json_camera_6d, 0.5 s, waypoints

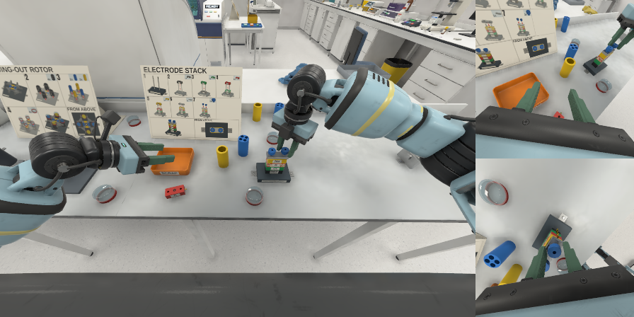R 155 -28 513, 0 66 75, 70 54 -47, 32. L -218 -17 470, 58 -5 81, 70 53 -47, 56. Base. Head 0 49. Camera 500, 0 -66 -75
{"right": {"position": [0.155, -0.028, 0.513], "rotation": [0.718, -0.523, 0.459, 0.696, 0.539, -0.474], "gripper": 0.032}, "left": {"position": [-0.218, -0.017, 0.470], "rotation": [0.405, -0.846, -0.347, 0.703, 0.531, -0.473], "gripper": 0.056}, "base": [0.000, 0.000, 0.000], "head": [0.000, 0.849]}

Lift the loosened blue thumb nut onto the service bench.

{"right": {"position": [0.154, -0.028, 0.513], "rotation": [0.724, -0.520, 0.453, 0.690, 0.543, -0.479], "gripper": 0.000}, "left": {"position": [-0.218, -0.017, 0.470], "rotation": [0.405, -0.846, -0.347, 0.703, 0.531, -0.473], "gripper": 0.056}, "base": [0.000, 0.000, 0.000], "head": [0.000, 0.849]}
